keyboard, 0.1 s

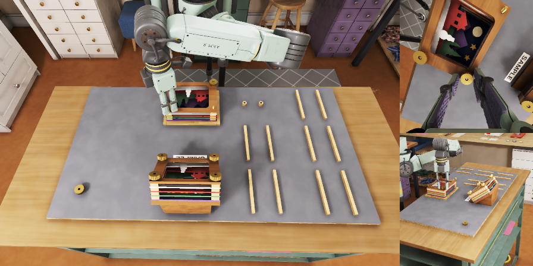R -107 551 449, 0 100 0, 42 0 -91, 32. Base. Camera 1508, -2 85 53, 100 2 0

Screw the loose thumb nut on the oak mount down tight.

> q11
